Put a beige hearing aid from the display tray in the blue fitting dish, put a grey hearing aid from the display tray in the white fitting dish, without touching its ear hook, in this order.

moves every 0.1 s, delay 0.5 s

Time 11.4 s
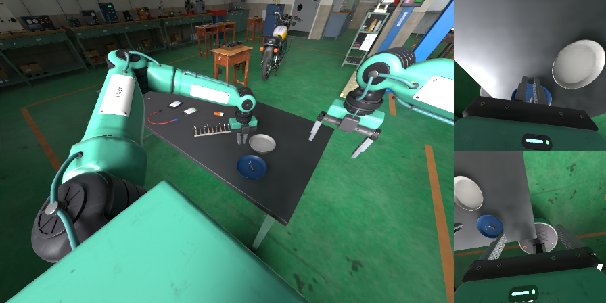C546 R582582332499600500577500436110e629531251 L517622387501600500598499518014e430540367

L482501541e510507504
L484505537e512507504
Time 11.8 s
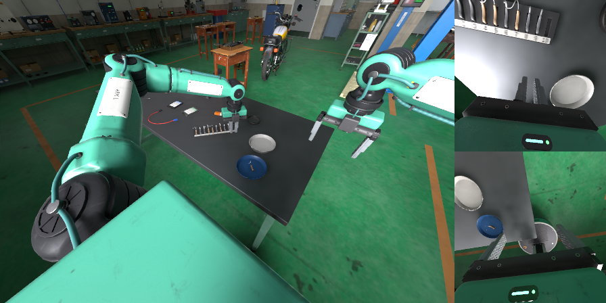C546 R582582331499600500577500436110e629532251 L509622408501600500598499518014e429543366

L498506504
L499501500
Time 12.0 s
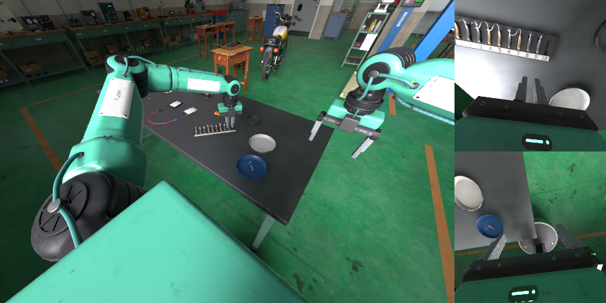C546 R582582331499600500577500436110e629532251 L504623418501600500598499518014e430544367

hold
hold
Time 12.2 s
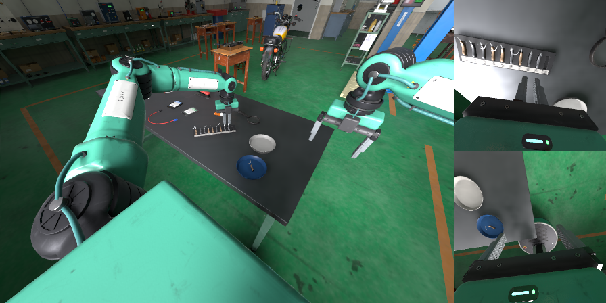C546 R582582331500600500577500436110e629532250 L501624426501600500598499518014e432546368

hold
L499506498
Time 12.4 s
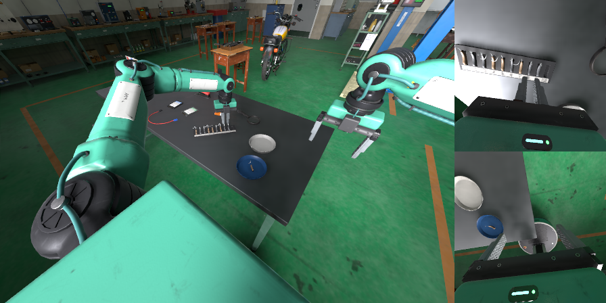C546 R582582331499600500577500436110e629532250 L500627428501600500598499518014e433547368

L498515497
L498519497
